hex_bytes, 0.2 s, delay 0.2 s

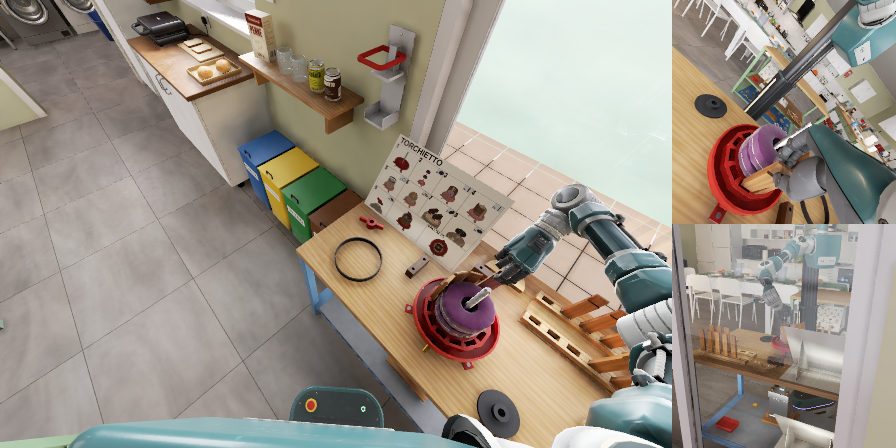R 421 608 270, -23 97 -5, -70 -20 -68, 5, tips 15 36 124, 24 56 125, 6 56 125, -10 43 56, -22 42 51. Base. Camera 821, 0 81 58, 100 0 0

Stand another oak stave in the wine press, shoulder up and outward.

7FA7FC822800800800FFF800800800800800800800800800800800800800800800800800800
